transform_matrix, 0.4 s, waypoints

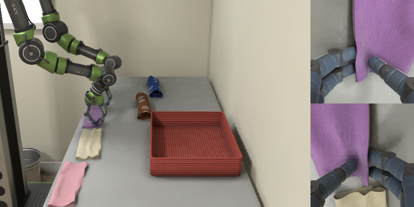R 399 -115 825, 4 0 -100, 100 -2 4, 12, tips 0 -15 145, 12 14 146, -12 14 146. L 401 99 826, 3 0 -100, -100 2 -3, 13, tips 0 16 145, 12 -14 146, -12 -14 146. Base. Camera 671 -1801 1587, 0 93 -37, 100 0 0
right matrix: 0.020 0.999 0.038 0.399 1.000 -0.020 0.001 -0.115 0.002 0.038 -0.999 0.825; gripper: 0.012; thumb: 0.000 -0.015 0.145; index: 0.012 0.014 0.146; middle: -0.012 0.014 0.146
left matrix: -0.021 -0.999 0.035 0.401 -1.000 0.021 0.001 0.099 -0.002 -0.035 -0.999 0.826; gripper: 0.013; thumb: 0.000 0.016 0.145; index: 0.012 -0.014 0.146; middle: -0.012 -0.014 0.146
base: 0.000 0.000 0.000

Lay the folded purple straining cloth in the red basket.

right matrix: 0.020 0.999 0.039 0.410 1.000 -0.020 0.002 -0.115 0.002 0.039 -0.999 0.826; gripper: 0.026; thumb: 0.000 -0.023 0.145; index: 0.012 0.021 0.146; middle: -0.012 0.022 0.146
left matrix: -0.022 -0.999 0.035 0.411 -1.000 0.022 0.001 0.099 -0.001 -0.035 -0.999 0.826; gripper: 0.025; thumb: 0.000 0.023 0.145; index: 0.012 -0.021 0.146; middle: -0.012 -0.021 0.146
